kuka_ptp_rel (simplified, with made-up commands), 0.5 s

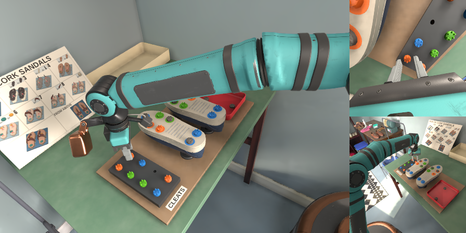R joints -33 24 83 0 73 -24, 756 449 56, 0 0 -100, -84 55 0, 32. Camera 280 603 610, 59 -44 -67, -67 -74 -10

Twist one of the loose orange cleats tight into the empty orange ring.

PTP_REL {A1 0.01, A2 0.27, A3 0.57, A4 0.00, A5 -0.84, A6 -0.01}
